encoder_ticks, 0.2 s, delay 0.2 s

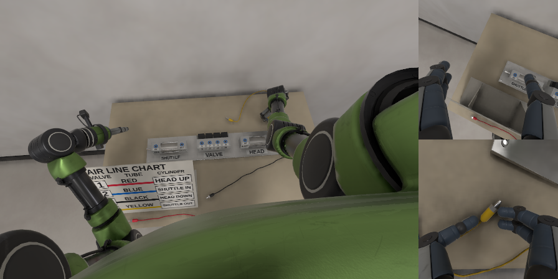R joints 32 25 41 -30 -49 -116, 505 -515 855, -3 17 -99, -17 97 17, 30, tips 0 -24 130, 12 23 131, -12 22 131. L joints 13 -5 131 39 -101 87, 490 247 1174, 47 13 -87, 9 -99 -10, 126, tips 0 75 145, 12 -74 147, -12 -74 147. Torso joints 840. Base. Head -19 67. Camera 89 -20 1822, 37 -13 -92, -32 -95 0
2414,2337,2514,1711,1491,733,30,0,-24,130,12,23,131,-12,22,131,2195,1990,3540,2493,897,3041,126,0,75,145,12,-74,147,-12,-74,147,840,0,0,2048,1834,2806

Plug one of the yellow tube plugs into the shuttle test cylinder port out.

2413,2309,2606,1735,1428,697,35,0,-26,130,12,25,131,-12,25,131,2195,1990,3540,2493,897,3041,126,0,75,145,12,-74,147,-12,-74,147,840,0,0,2048,1834,2805
